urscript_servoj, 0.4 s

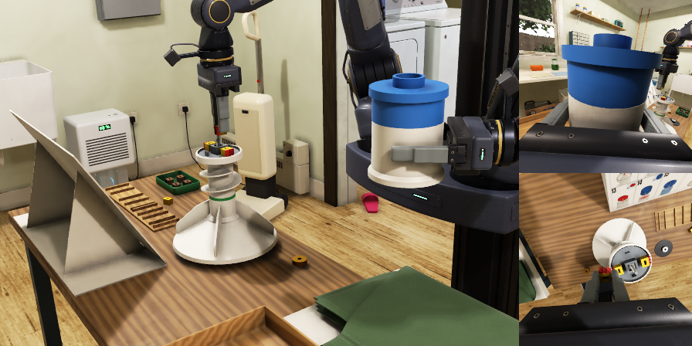R joints -47 42 -58 84 15 70 2, 506 -172 1038, 0 0 -100, -17 -99 0, 19. L joints 35 17 -6 121 88 76 29, 461 269 1091, 73 -68 0, -68 -73 0, 98. Torso joints 522. Base. Camera 1086 877 1356, -50 -80 -34, -83 55 -5
servoj([-0.8172, 0.7283, -1.0103, 1.4637, 0.2700, 1.2300, 0.0272]) # right
rq_move(211) # right
servoj([0.6085, 0.2969, -0.1069, 2.1066, 1.5322, 1.3237, 0.5014]) # left
rq_move(28) # left
set_torso([0.522])
set_base([0.000, 0.000, 0.0000])

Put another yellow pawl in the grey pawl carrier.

servoj([-0.6573, 0.7006, -0.9333, 1.4547, 0.2106, 1.1804, -0.2839]) # right
rq_move(255) # right
servoj([0.6087, 0.2957, -0.1070, 2.1071, 1.5322, 1.3245, 0.5018]) # left
rq_move(51) # left
set_base([0.000, 0.000, -0.0002])
